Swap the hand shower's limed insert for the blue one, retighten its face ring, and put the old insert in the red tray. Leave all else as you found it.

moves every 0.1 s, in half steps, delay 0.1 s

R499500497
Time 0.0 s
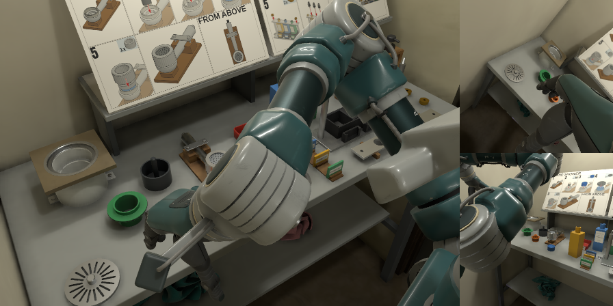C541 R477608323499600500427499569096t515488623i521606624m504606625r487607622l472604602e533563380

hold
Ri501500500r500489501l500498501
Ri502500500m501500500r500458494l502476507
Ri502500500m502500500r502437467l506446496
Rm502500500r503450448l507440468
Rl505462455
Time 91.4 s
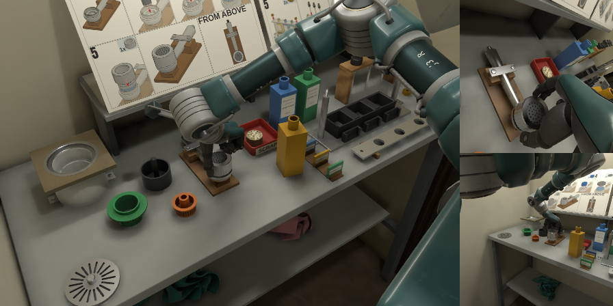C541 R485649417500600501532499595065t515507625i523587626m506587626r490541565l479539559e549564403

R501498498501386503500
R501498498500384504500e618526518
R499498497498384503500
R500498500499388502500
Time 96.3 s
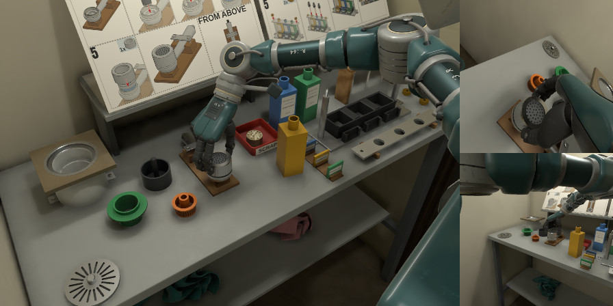C541 R486649417500600499436499423054t516512624i524580625m506580626r490543556l478541551e571581409

R499496497500466500500t499499500i500502500m500502500
R499498497500444500500t499498500i500502500m500502500
R499500497502418501500t499495500i500505500m500506500r500499501l500499501
R499502497502398501500t499496500r500497503l501498503
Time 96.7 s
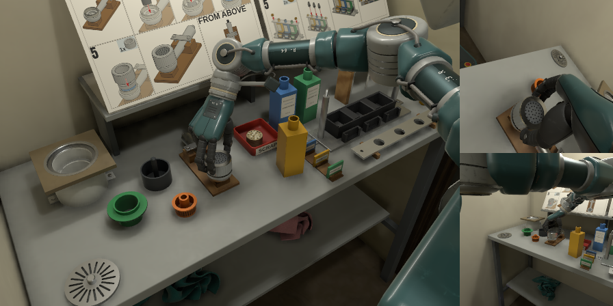C541 R485649418500600499455499411059t516509624i524583625m506582626r490543556l478541551e565582408

R500502496500386500500t499498500m500503500r500498506l501498505
R502500497500384500500t499500500
R503500495500384500500r500500503
R502498497503384499500t500501500r500500502l500500502
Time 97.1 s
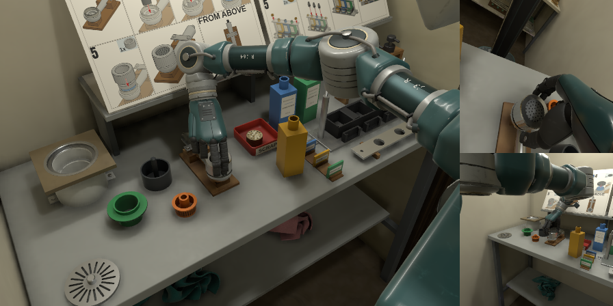C541 R485649418500600499527499404066t515506624i524587625m506587626r490540561l479539556e543584402

R503500495503382499500r500500502
R502498497503382499500r500500502l500500502e472472484
R504500497503384499500r500500502l500500502
R504498497503384499500r500500502
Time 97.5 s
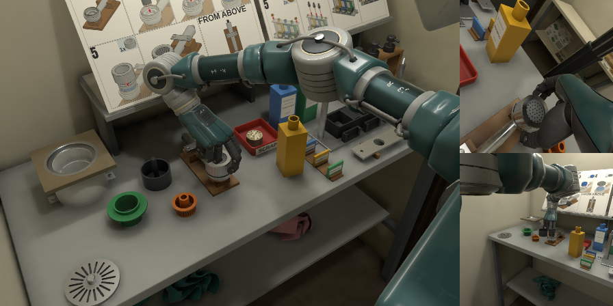C541 R485649417500600499589500454066t515506624i524587625m506587626r490540564l479539558e534580398

R502500497500384500500r500500502
R502498497500384500500
R502500497500386500500e540458515
R502498497502386501500
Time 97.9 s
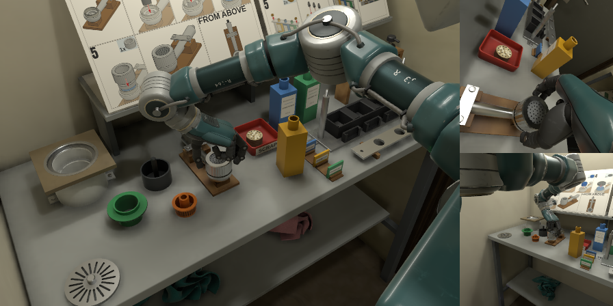C541 R485649418500600500594500533066t515507624i524587625m506587626r490540566l478539559e538573400

R502498497502386501500
R500498496499386502500
R501500498499386502500
R499500497499386502500
